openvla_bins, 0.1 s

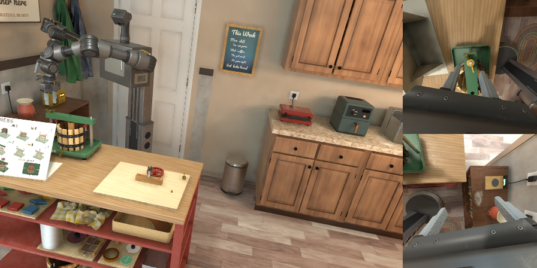R -1069 -406 1987, -38 91 14, -92 -36 -16, 110. L -904 -192 1746, -15 92 37, 39 -29 87, 44. Base. Camera 908, 13 -92 -38

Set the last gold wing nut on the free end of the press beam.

128 128 128 128 128 128 255 144 129 123 122 115 138 101 128 128 128
